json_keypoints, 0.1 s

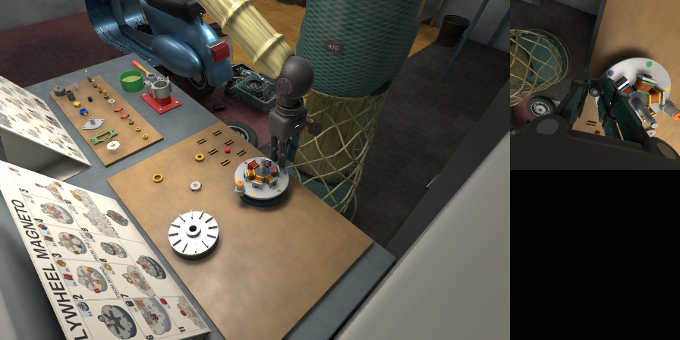R 568 15 87, 0 0 -100, 94 -33 0, 23. Base. Camera 1115 207 655, -60 -30 -74, -48 88 3
{"arm": {"points": [568.1, 14.6, 207.4, 548.1, 21.8, 87.4, 588.3, 7.6, 87.4]}, "base": [0.0, 0.0, 0.000]}

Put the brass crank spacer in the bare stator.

{"arm": {"points": [568.8, 13.4, 237.8, 548.9, 20.7, 117.8, 589.1, 6.5, 117.8]}}
